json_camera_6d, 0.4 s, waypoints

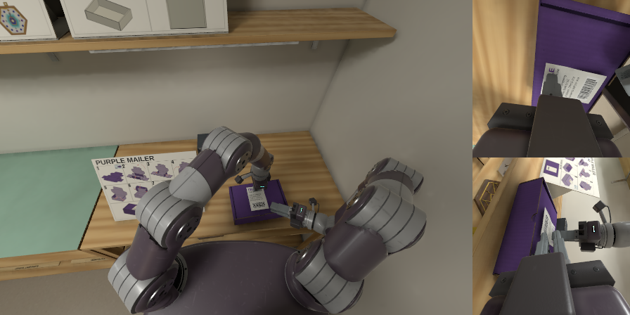R 154 203 743, -85 -19 49, -24 -69 -68, 13. L 91 139 822, -1 59 81, 17 79 -58, 0. Base. Head 0 52. Camera 823, 0 -62 -79
{"right": {"position": [0.154, 0.203, 0.743], "rotation": [-0.462, 0.700, -0.545, -0.239, -0.690, -0.684], "gripper": 0.013}, "left": {"position": [0.091, 0.139, 0.822], "rotation": [0.986, -0.132, 0.104, 0.168, 0.794, -0.584], "gripper": 0.000}, "base": [0.000, 0.000, 0.000], "head": [0.001, 0.908]}

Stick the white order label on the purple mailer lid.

{"right": {"position": [0.154, 0.202, 0.744], "rotation": [-0.462, 0.700, -0.545, -0.239, -0.690, -0.684], "gripper": 0.013}, "left": {"position": [0.090, 0.143, 0.826], "rotation": [0.986, -0.129, 0.109, 0.168, 0.792, -0.587], "gripper": 0.000}, "base": [0.000, 0.000, 0.000], "head": [0.001, 0.908]}
